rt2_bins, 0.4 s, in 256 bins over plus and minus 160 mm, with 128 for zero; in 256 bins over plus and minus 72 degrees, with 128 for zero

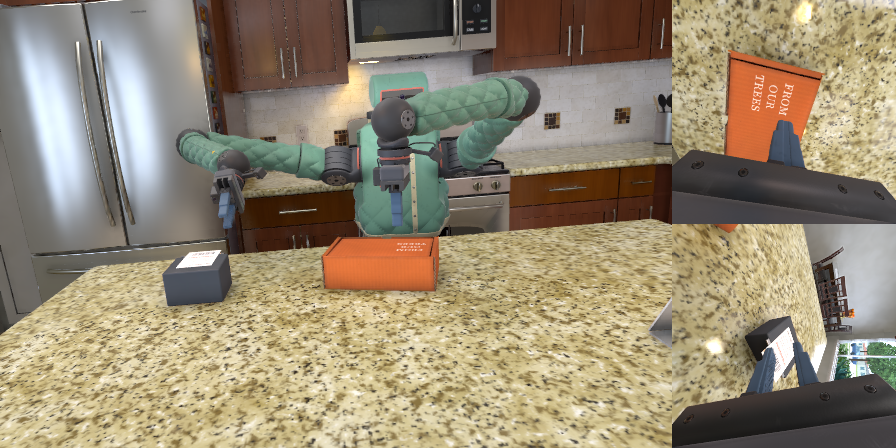R 873 -419 1060, 86 13 -49, 50 -1 87, 26. L 952 -12 1056, 0 0 -100, 99 -13 0, 0. Base. Camera 1951 -3 1307, -96 -14 -24, -12 99 -8

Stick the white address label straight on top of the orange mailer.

0 126 97 94 126 103 131 195 128 128 128 128 128 128 254 128 128 128
